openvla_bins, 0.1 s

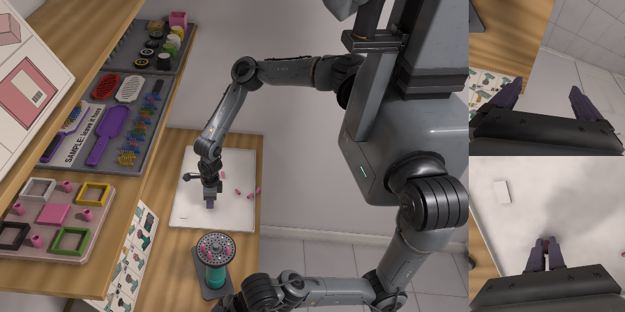R -95 186 1505, -4 74 67, -4 -68 74, 13. L -49 449 947, -50 71 49, 14 63 -77, 94. Base. Camera 1175, 4 -74 -67

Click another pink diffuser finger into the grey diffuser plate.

129 121 120 128 128 128 1 128 128 128 128 128 128 255 128 128 128
